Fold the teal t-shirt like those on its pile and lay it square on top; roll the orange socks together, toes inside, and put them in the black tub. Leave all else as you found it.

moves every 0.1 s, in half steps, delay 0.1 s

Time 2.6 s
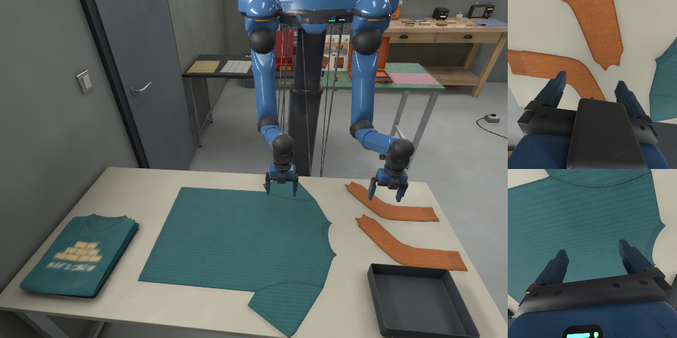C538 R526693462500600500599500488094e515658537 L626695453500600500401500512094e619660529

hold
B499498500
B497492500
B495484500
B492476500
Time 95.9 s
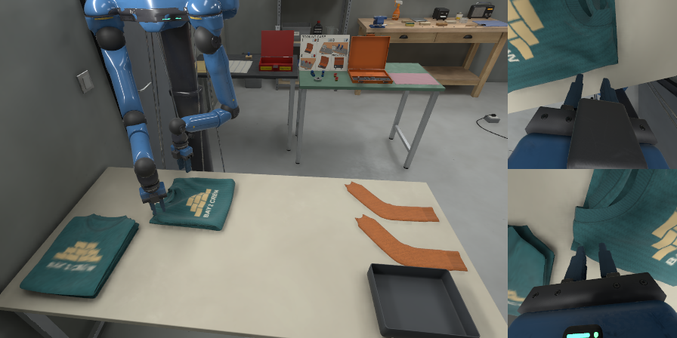C538 R398714458500600500593500538028e367646531 L414707519497600496415500552037e467659581

R504496502500526500500 L486502475502478498500
R504498504500528500508 L486504477502478498507
R504498504500528500500 L488510477502478500500
R504498504500526500506 L488514479502478500507
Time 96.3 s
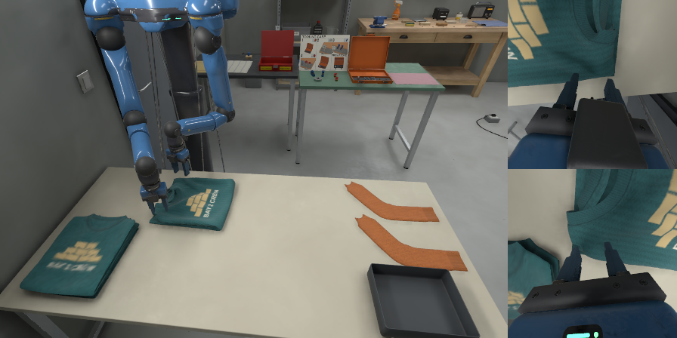C538 R399713459500600500598500518045e367646531 L411707514499600498407500538051e462661576

R504500502500524500500 L488518483502478500500
R504506502500522500505 L491520485502480500500
R504512504500518500500 L495522490502484500500
R502516504500516500504 L495522494502488500500
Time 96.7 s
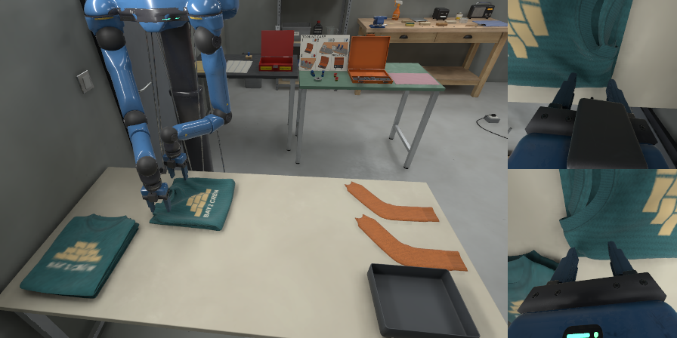C538 R400713459500600500600500499056e367646531 L409711509500600500402500522058e458661572

R502518504500516500500 L498524498500492500500
R502518504500514500500 L498524498500494500503
R502510502500508500500 L500516500
hold
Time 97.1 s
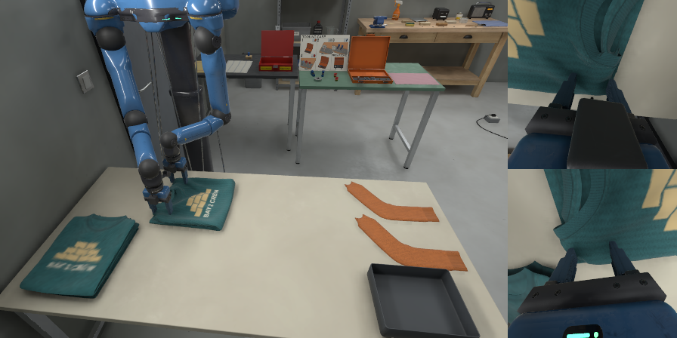C538 R401717460499600500599501487060e368646531 L408717508500600500401500515058e458661571

hold
L500500500
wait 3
R500502500 L500502500
R500506500 L500506500
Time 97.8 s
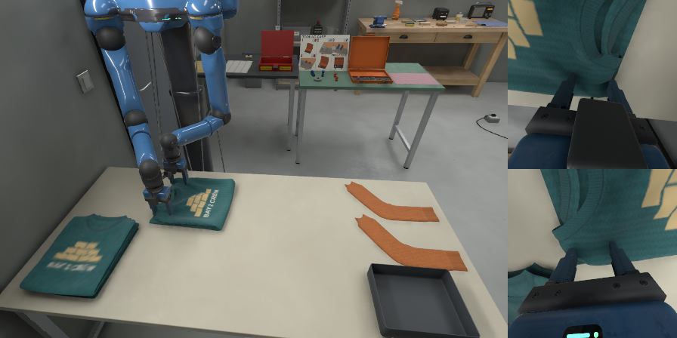C538 R401717460500600500599501486060e368646531 L408718508500600500401500514061e458661571

R500508500 L500506500
R500506500 L500504500
R500504500 L500504502500500500497
R500506500 L500506502
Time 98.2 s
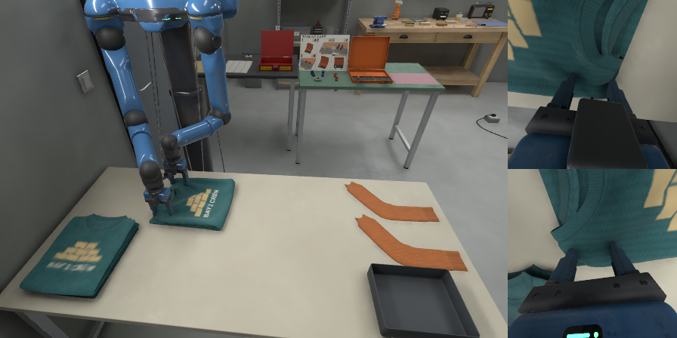C538 R401719460499600500599501486060e368645531 L408719508500600500401500514061e458661571

R500506500
L500502500
R500502500
L500502500
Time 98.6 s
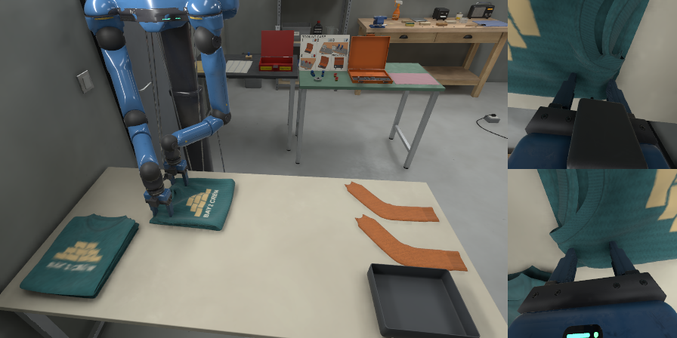C538 R401720460499600500599501486060e368645531 L408720508500600500401500514058e458661571

R500502500 L500504500
R500504500 L500502500498500500503
R502504500500500500490 L500502500498500500494
R504504500500500500490 L502502500
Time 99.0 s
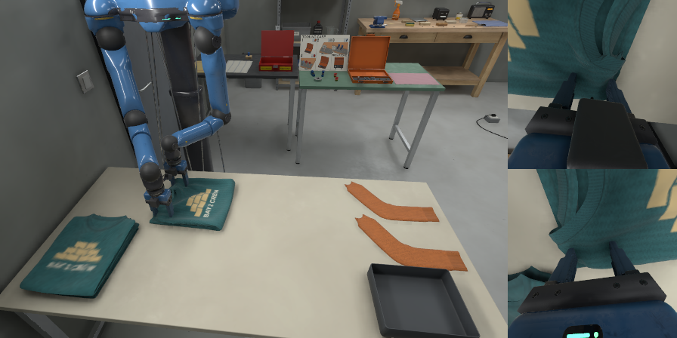C538 R401721460499600500599501486060e368645531 L408720508500600500401500514058e458661571

R506504499500500500490 L506502499500500500490
R506502499 L506502499500500500490
R506502499500500498490 L506502499500500500490
R506504499500500498490 L506504499500500500490
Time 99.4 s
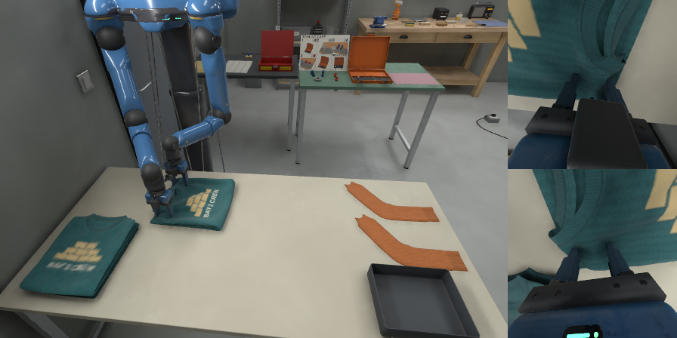C538 R402721460499600500599501486050e369644530 L409721508500600500401500514048e458661571

R504504500500500500490 L506502499500500500490
R506502499 L506502499500500500490
R506504499500500500490 L506502499500500500490
R504504500 L506504499500500500490
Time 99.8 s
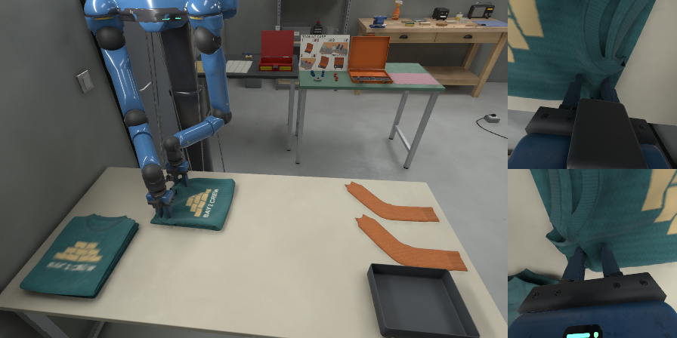C538 R403722460500600500599500486031e369644529 L410721508500600500401500514038e458661572

R504504500500500500492 L506504497500500500490
R506504499 L506502499500500500490
R506504499500500500494 L506502499500500500490
R506504499 L506504499500500500490
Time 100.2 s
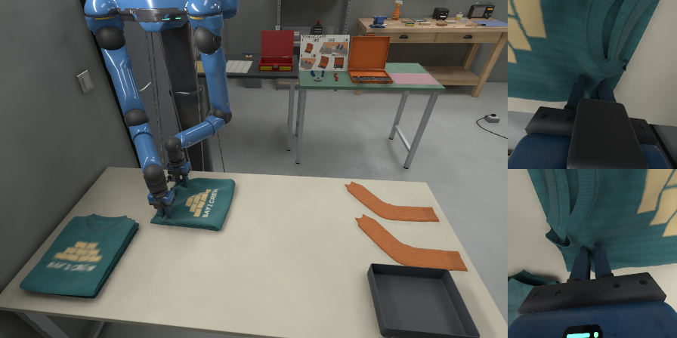C538 R404723459500600500599500486014e370643528 L411722508500600500401500514028e459661573

R506504499 L506504499500500500490
R506504499 L506502499
R506506499 L506502499
L504504500500500498491
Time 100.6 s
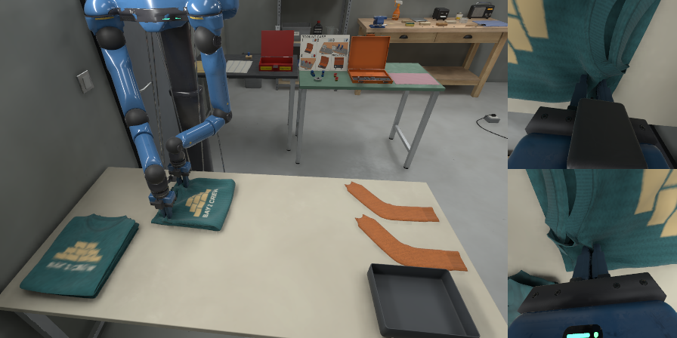C538 R405723459500600500599500486008e371642528 L412722508500600500401500514019e459661573

R500506502500500500500 L500504500500500498491
L500504500502500500491
hold
hold
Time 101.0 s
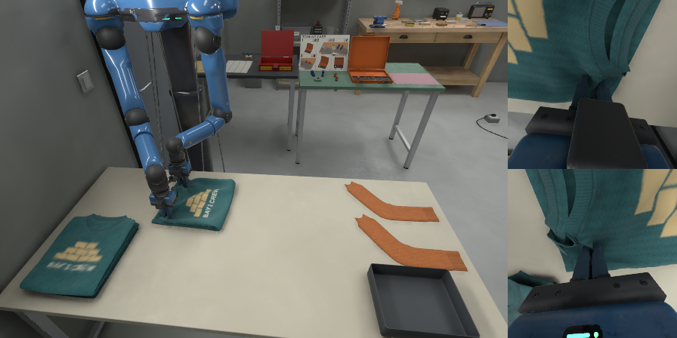C538 R406723459500600500599500486008e371642528 L413723508500600500401500514019e459661573

L502504500500500500494
L502504500500500500494
L502504500500500500494
hold
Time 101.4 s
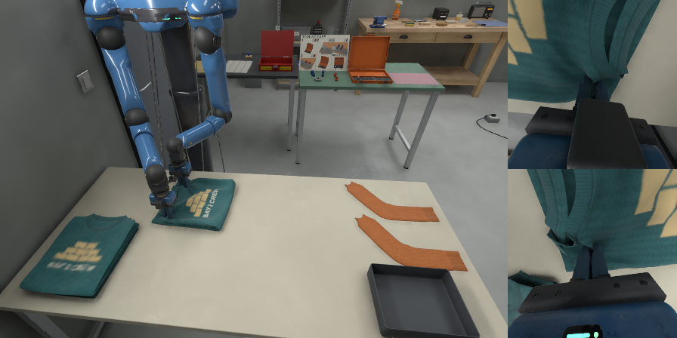C538 R406723459500600500599500486008e371642528 L413723508500600500401500514010e459661573

hold
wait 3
R500502500500500500500 L502498500
R502496500 L502494498498500498500
R502490500498502498500 L504490498
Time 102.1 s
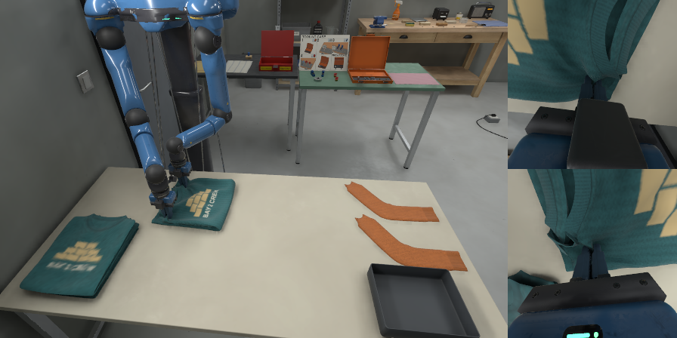C538 R406723459500600500599500486008e371642528 L413722508500600500401500514006e459661573

R502484500 L504484498496500500500
R502480500498502498495 L504480498496502500500
R502478500 L504478500496502498500
R502478498498502500500 L506476499496502498500
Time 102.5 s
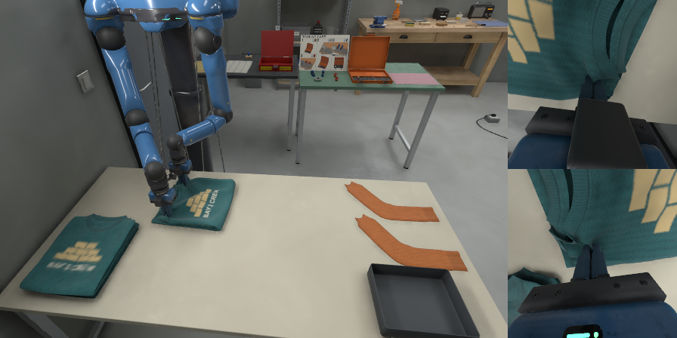C538 R406719459501600498599499484007e370644530 L414719507500600497401501515006e460661574

R502478498498502500500 L504478498496502500500
R502480498498502498500 L504480496496502500500
R500482498498502498500 L504482498
R500486498 L504484500498500498500
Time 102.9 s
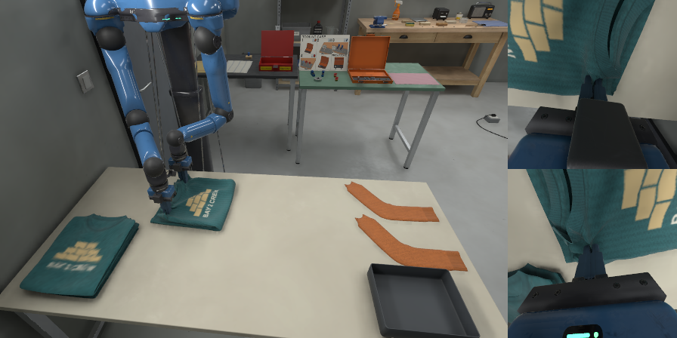C538 R407715458502600496598498483003e370645531 L415714507500600494401501517006e460661575

R502488500498500500500 L502488500498500498500
hold
hold
hold
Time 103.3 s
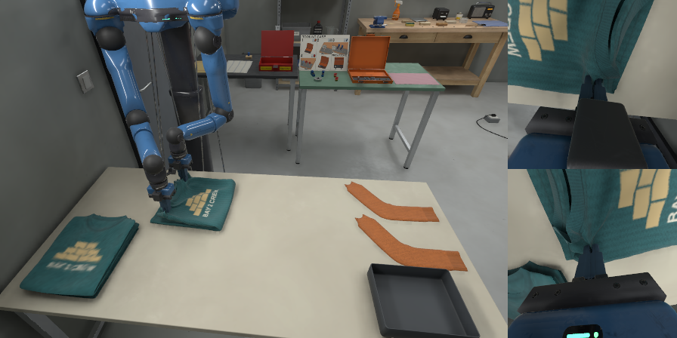C538 R407713458502600495598498483003e370645532 L415712507501600493401502517006e461661576

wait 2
R496502500 L498502502
R494504503502500500500 L494504505502500502500
R492506503502498500500 L493506507504500502500
R490508501502498502500 L490508505504498500500
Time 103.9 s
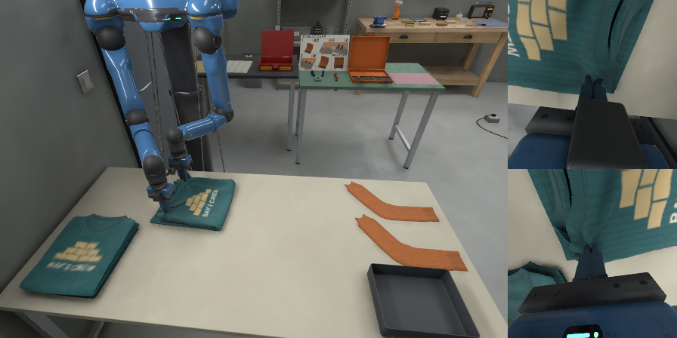C538 R406713459502600496598498483003e369646532 L415713507501600494401502517006e461661575

R490514503504498502500 L488512505504498500500
R490516503504496502500 L489516507506498501500
R488516501504496502500 L491518507506498501500
R488516501 L492518505504498502500
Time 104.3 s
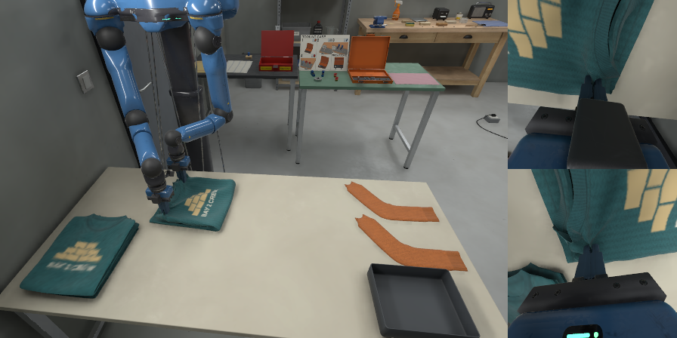C538 R404716459501600499599499485003e369645531 L412715508501600498401501515006e460661574

R492516501 L492518503
R494518501 L492520505
R494514501 L494516503
R496512500 L496514502
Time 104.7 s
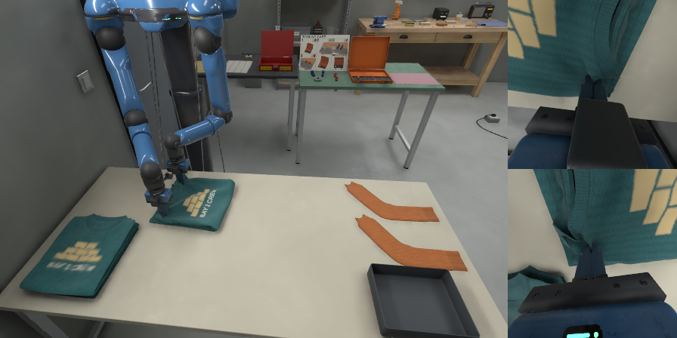C538 R402720459500600500599500486003e368645530 L411720509500600499401500514006e459661573

R498508500
L500502500
hold
hold
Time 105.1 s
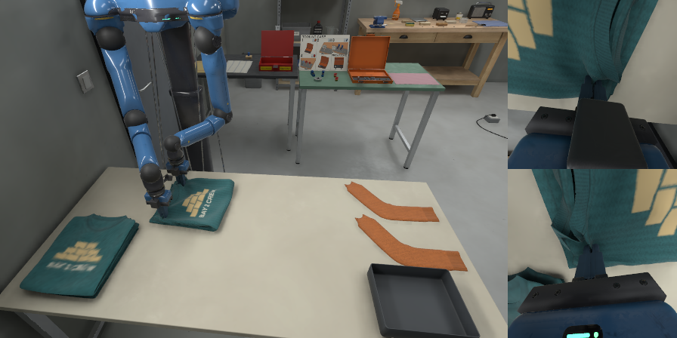C538 R402721459500600500599499486003e368645530 L410721509500600499401500515006e459661573

hold
R498502500 L500502500
hold
R500502500 L500502500
R500502500502500502510 L500502500502500500503
R500502500502500502506
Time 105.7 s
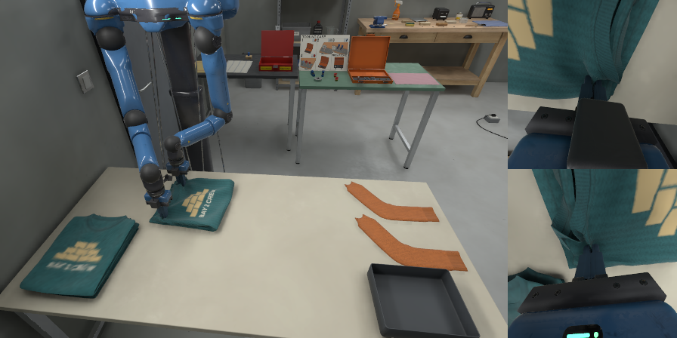C538 R402722459501600500599499486003e368645530 L410722509500600499401500515006e459661573

R500502500500500500500 L500502500
hold
R498500500500500500503 L498502500500500500509
R496500500 L496502500
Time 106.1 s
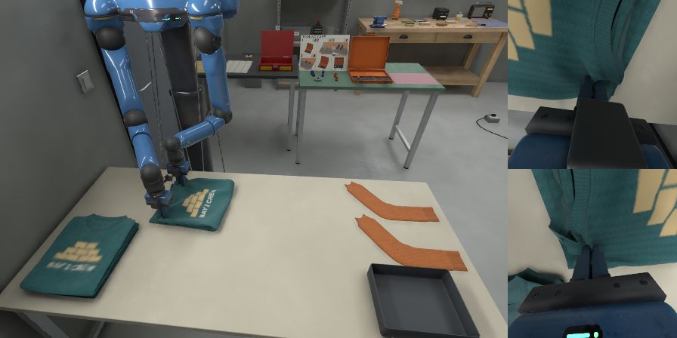C538 R402722459500600500599500486008e369644529 L410722509500600500401500515008e459661573

R494500501500500500513 L492502501500500500508
R492502501 L490502501
R490502501500500500508 L490500501500500500508
R490500501 L490500501
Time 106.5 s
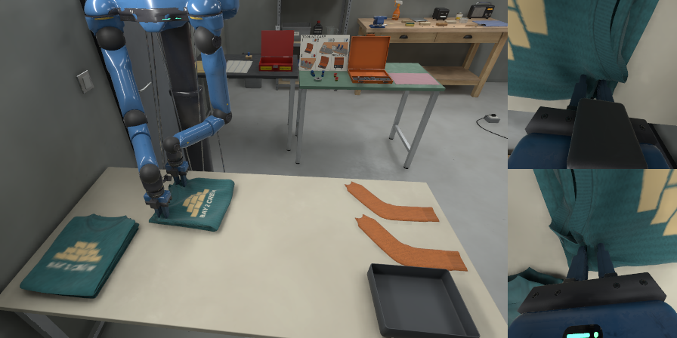C538 R400722459500600500599500486021e368645530 L409723510500600500401500515023e459661572

R490500501500500500507 L490502501500500500508
R492502501 L490504501
R492502501500500500507 L492502501500500500508
R490502501 L492502501
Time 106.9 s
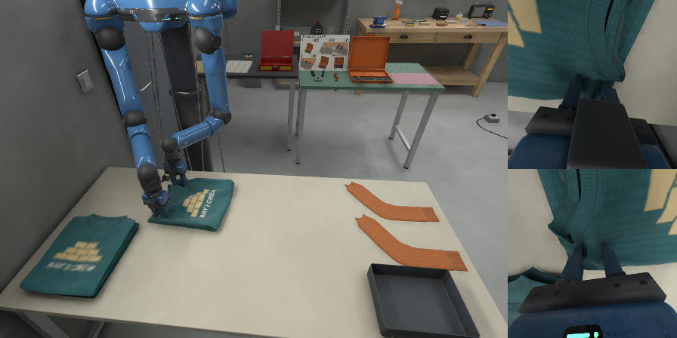C538 R399722459500600500599500486036e367645530 L407723510500600500401500515039e458661571

R490502503500500500508 L492502503500500502507
R492502503 L490500503
R492502501500500500507 L490502501500500500508
R492502501 L490502501
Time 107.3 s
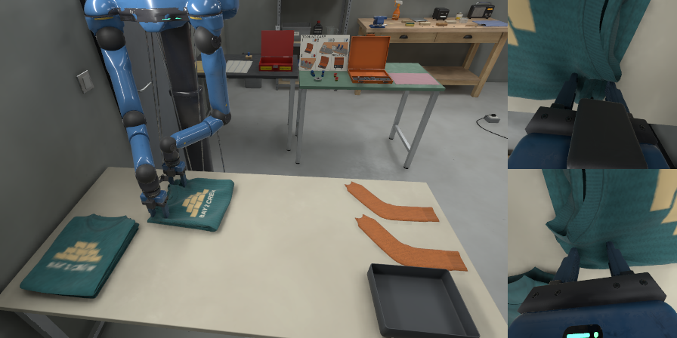C538 R397722460500600500599500486051e366646531 L405723510500600500401500515054e458661570

R492502501 L492502501
R494500501
hold
R498502500
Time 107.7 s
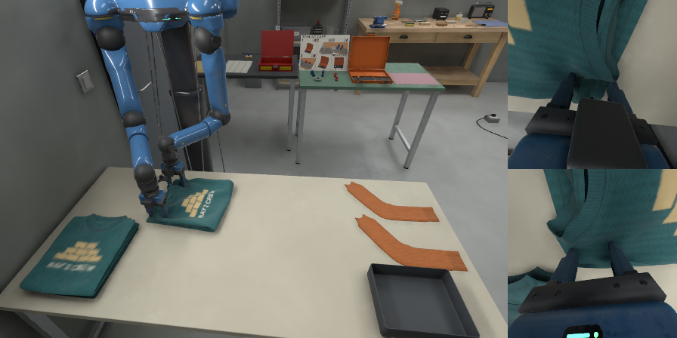C538 R395722460500600500599500486057e365647532 L403723510500600500401500515062e457661569

hold
hold
L500492500500500500497
L502486500500500500490
L504486500
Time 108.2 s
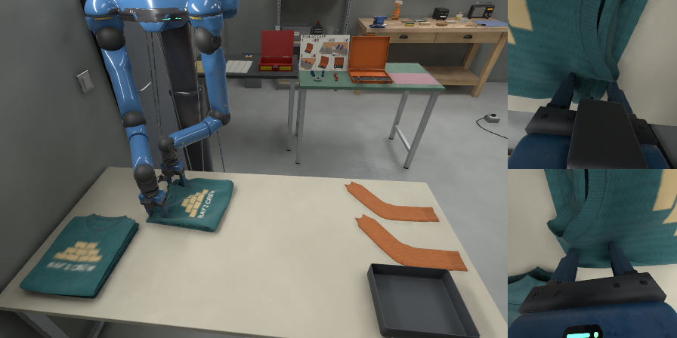C538 R395723460500600500599500486057e365647532 L403722510500600500401500515062e457661569

L506488497500500502486
L510492499
L514496499500500500489
L514498499
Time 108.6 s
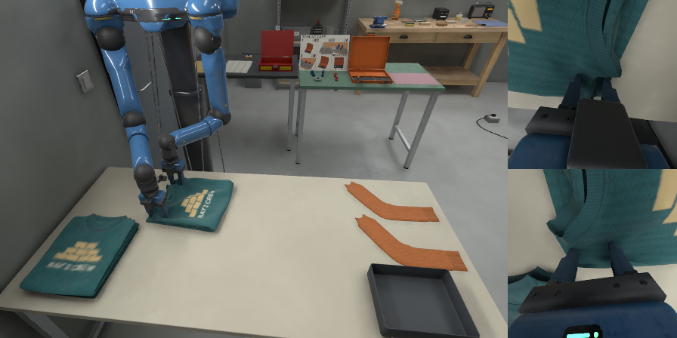C538 R395723460500600500599500486057e365647532 L405720510499600500401499515039e458661570

L514500499500500500493
L512502499
L508502497
L504504498
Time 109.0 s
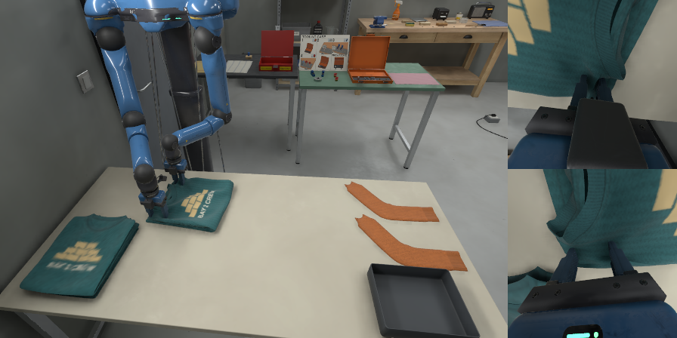C538 R395723460500600500599500486057e365647532 L408720510499600500401499515021e459661572

L500506500
L500508500
L500510500
hold
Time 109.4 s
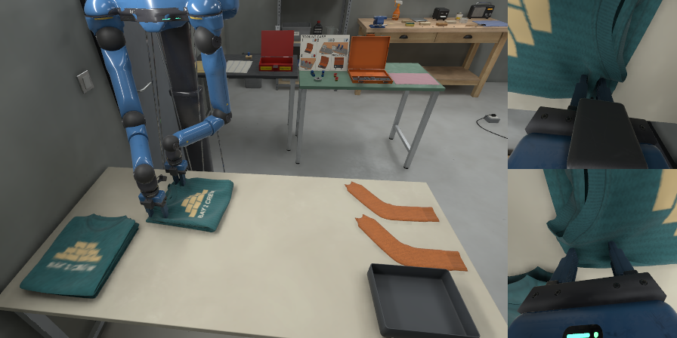C538 R395723460500600500599500486057e365647532 L408721510500600500401500515021e459661572

hold
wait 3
L500502500
L500504500
hold
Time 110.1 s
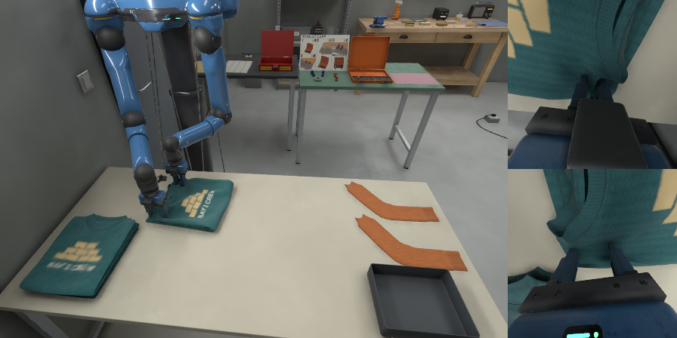C538 R395723460500600500599500486057e365647532 L408722510500600500401500515021e459661572

hold
L500502500
L500502500500500500506
hold
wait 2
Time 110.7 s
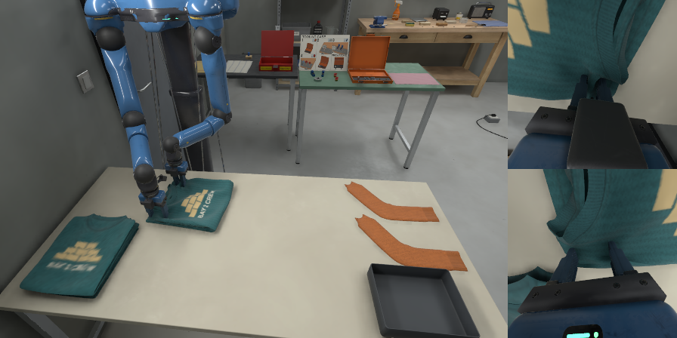C538 R395723460500600500599500486057e365647532 L408723510500600500401500515025e459661572

L500500500500500500506
L498502500
hold
L498502500
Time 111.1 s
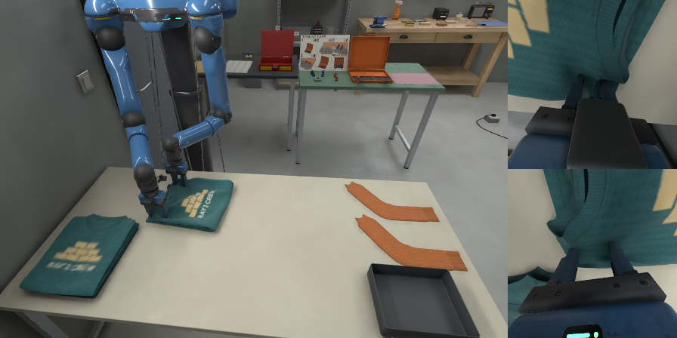C538 R395723460500600500599500486057e365647532 L408723510500600500401500515033e459661572

L498502500500500500506
L498504500
L496504500500500500506
L494502501
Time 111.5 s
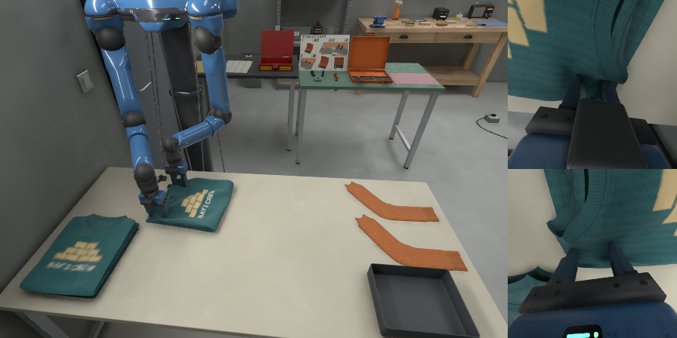C538 R395723460500600500599500486057e365647532 L408723510500600500401500515039e458661572

L492502501500500500507
L492502501
L490504501500500500506
L488504501
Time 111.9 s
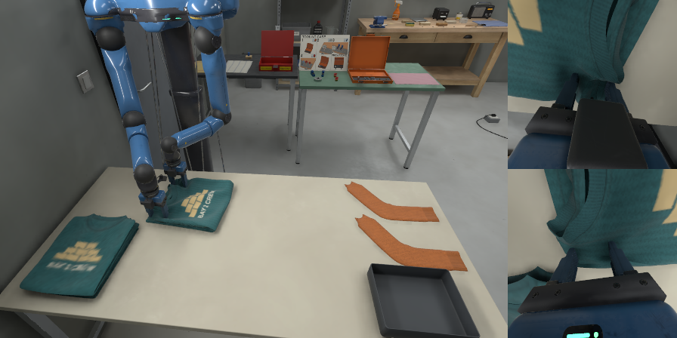C538 R395723460500600500599500486057e365647532 L406723510500600500401500515052e458661571

L488502501500500500506
L486502503
L490504501
L494504501
